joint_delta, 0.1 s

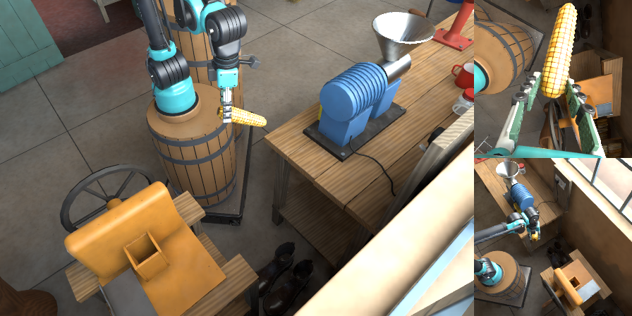R joints -44 -7 106 -4 93 120, 519 238 1020, 2 -8 -100, 97 26 -1, 44. Camera 1171 380 1621, -62 -12 -78, -12 99 -6

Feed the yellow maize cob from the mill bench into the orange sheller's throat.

R550528488466514484491
